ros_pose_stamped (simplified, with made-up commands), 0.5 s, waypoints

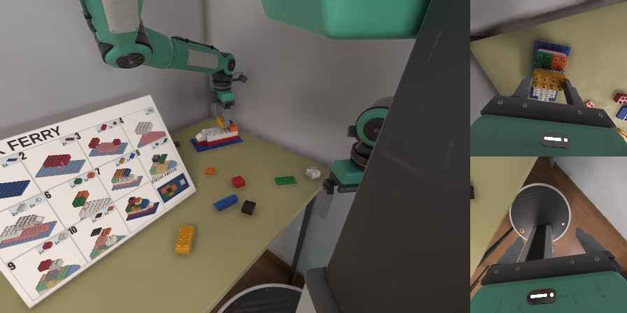R 124 -102 108, 0 0 -100, 0 -100 0, 110. L 637 131 91, 0 1 -100, -95 -31 0, 62. Base. Camera -204 190 491, 82 -11 -56, -12 -99 1
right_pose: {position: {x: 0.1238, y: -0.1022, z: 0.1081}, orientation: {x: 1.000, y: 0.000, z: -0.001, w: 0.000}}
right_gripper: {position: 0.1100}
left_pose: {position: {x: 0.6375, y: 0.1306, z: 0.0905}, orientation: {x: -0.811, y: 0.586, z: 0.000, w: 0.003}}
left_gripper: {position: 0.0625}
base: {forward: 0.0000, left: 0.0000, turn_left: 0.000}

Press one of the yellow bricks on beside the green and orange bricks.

right_pose: {position: {x: 0.1239, y: -0.1023, z: 0.1081}, orientation: {x: 1.000, y: 0.000, z: -0.001, w: 0.000}}
left_pose: {position: {x: 0.6383, y: 0.1285, z: 0.0711}, orientation: {x: -0.811, y: 0.585, z: -0.003, w: 0.004}}
left_gripper: {position: 0.0475}
base: {forward: -0.0001, left: -0.0001, turn_left: 0.000}
